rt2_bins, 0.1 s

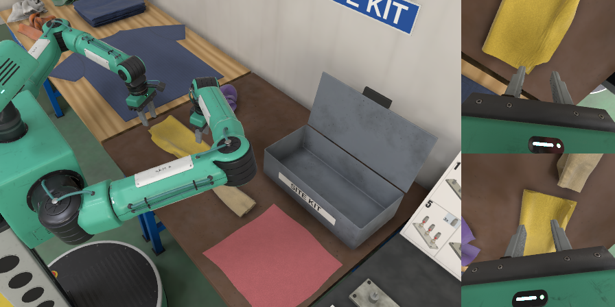R 578 -49 87, -7 11 -99, -90 -44 1, 42. L 479 148 89, 7 -11 -99, -89 -45 -1, 43. Base. Camera 48 -903 1012, 42 56 -71, 78 -62 -2

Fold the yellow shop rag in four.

0 131 131 128 129 129 141 158 128 124 128 127 127 141 156 128 128 128
